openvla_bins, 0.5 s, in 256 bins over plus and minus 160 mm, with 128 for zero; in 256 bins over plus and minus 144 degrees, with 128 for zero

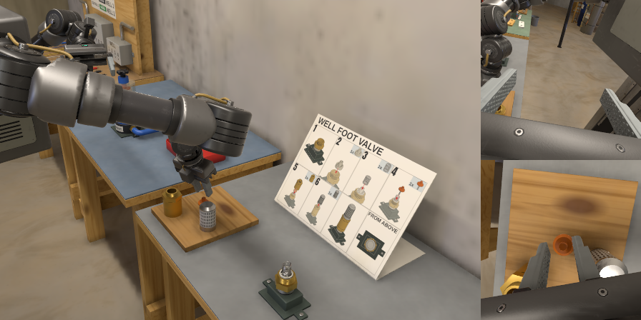R -106 85 1337, 19 69 70, 81 29 -51, 30. L -409 -239 1272, 34 64 -69, -93 12 -35, 110. Camera 1601, 2 -88 -48

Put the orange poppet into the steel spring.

128 143 136 128 128 128 70 128 128 128 128 128 128 255
